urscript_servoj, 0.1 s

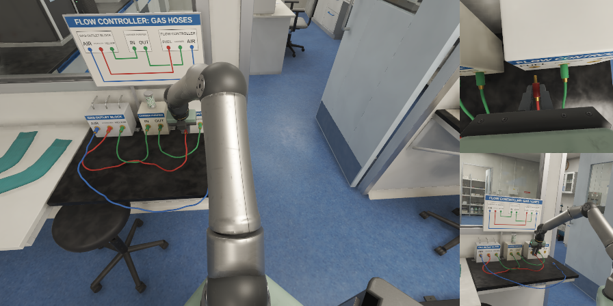R joints 48 46 27 85 -39 39 43, 602 -360 63, 23 -24 -94, -73 -68 0, 14. Torso joints 462. Base. Camera -16 88 675, 45 -54 -71, -77 -64 0
servoj([0.8419, 0.8045, 0.4672, 1.4752, -0.6864, 0.6836, 0.7501])
rq_move(224)
set_torso([0.462])
set_base([0.000, 0.000, 0.0000])

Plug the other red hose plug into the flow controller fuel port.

servoj([0.8411, 0.8332, 0.4710, 1.4215, -0.6801, 0.7071, 0.7259])
rq_move(254)
set_base([0.000, 0.000, -0.0002])
